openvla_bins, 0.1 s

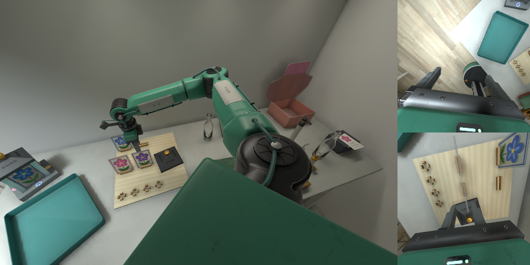R -291 64 700, 0 71 70, -34 -66 67, 36. L -658 259 99, 0 71 70, 55 -59 60, 110. Base. Head -57 44. Camera 719, 0 -71 -70

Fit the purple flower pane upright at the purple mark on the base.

128 131 131 128 128 128 84 128 128 128 128 128 128 255 128 128 128 128 128
